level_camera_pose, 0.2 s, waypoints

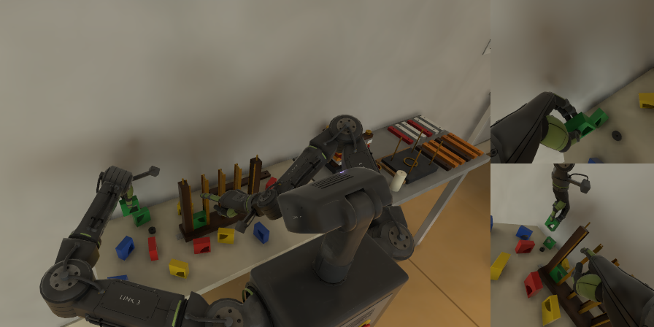R -21 815 671, -20 97 16, -75 -26 60, 0, tips 28 84 87, 27 144 96, 6 40 64, -10 38 59, -21 38 54. L -338 811 721, 2 100 1, 49 0 -87, 18, tips 15 -31 124, 24 -64 125, 6 -64 125, -9 -41 57, -21 -41 52. Base. Camera 1736, 3 66 75, 100 -5 0
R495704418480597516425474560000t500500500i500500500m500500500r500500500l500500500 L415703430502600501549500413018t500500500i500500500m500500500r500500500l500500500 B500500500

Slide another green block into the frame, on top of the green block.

Rt500499501m500499501r500500501 L425696433504600502549500413003t503474490i497514495m500513494r499499499l500499498
